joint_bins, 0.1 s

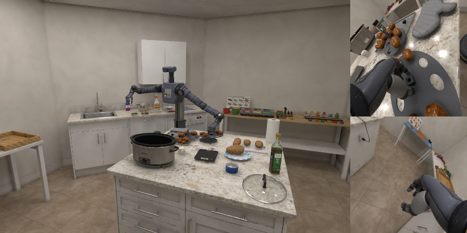R joints 63 69 -54 117 68 -72 30, 520 -291 288, 0 -1 -100, 97 26 0, 22, tips 15 21 124, 15 73 126, 7 43 74, -10 40 66, -21 39 59. L joints -28 51 61 41 85 -88 -104, 140 728 19, 0 0 -100, -90 44 0, 23, tips 16 -20 124, 15 -73 125, 6 -44 67, -10 -41 59, -22 -41 53. Torso joints 867. Base. Camera 1972 1981 715, -69 -69 -22, -71 71 0

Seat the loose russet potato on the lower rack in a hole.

128 128 128 128 128 128 128 58 128 128 128 128 128 128 128 128 128 128 128 128 128 128 128 128 128 128 129 128 128 128 62 128 128 128 128 128 128 128 128 129 128 128 128 128 130 130 128 128 128 128
